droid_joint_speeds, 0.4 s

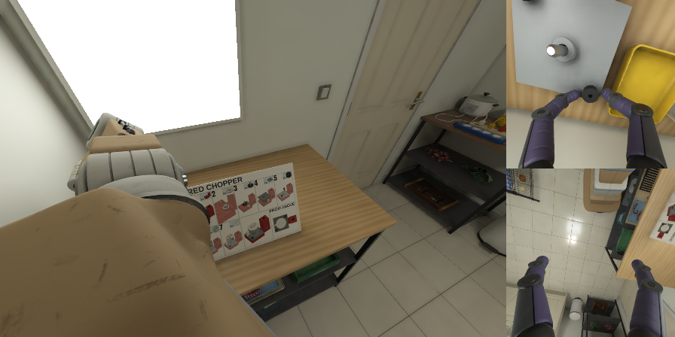R joints 150 -11 -147 62 -69 81 55, 410 -138 559, 0 0 -100, 0 100 0, 126, tips 0 -74 146, 0 74 147. L joints -14 82 -121 65 46 9 -159, -128 668 59, 0 0 -100, 9 -100 0, 33, tips 0 25 146, 0 -25 146. Torso joints 683. Base. Head 57 40. Camera 58 76 722, 41 64 -65, 84 -54 0

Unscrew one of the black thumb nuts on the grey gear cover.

[0.00, 0.00, 0.00, 0.00, 0.00, 0.00, 0.00, 0.00, 0.000, 0.000, 0.000, 0.000, 0.000, 0.000, 0.00, 0.00, 0.00, 0.00, 0.00, 0.00, 0.00, 0.83, 0.000, -0.018, 0.000, 0.000, 0.012, 0.000, 0.000, 0.000, 0.000, 0.000, 0.00, 0.00]
